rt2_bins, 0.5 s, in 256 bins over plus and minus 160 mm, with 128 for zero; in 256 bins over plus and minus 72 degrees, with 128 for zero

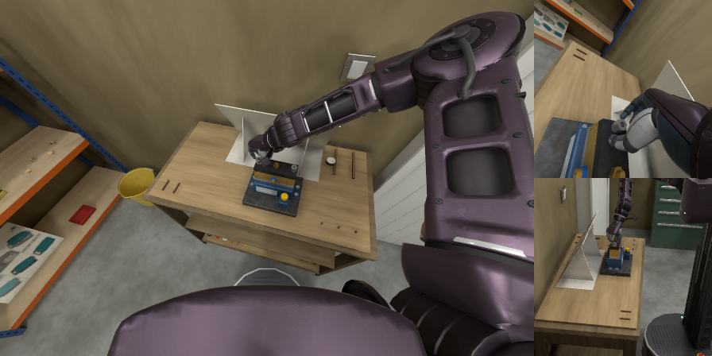R 486 26 196, 0 0 -100, 67 74 0, 19, tips 13 17 104, 12 61 105, 6 36 62, -9 34 56, -18 33 50. Base. Head 0 57. Camera 121 -1 654, 54 0 -84, 0 -100 0

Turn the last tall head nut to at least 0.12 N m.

0 128 127 127 127 129 150 196 128 128 128 128 128 128 128 128 128 128 128 128 128 128 128 128 128 128 128 128
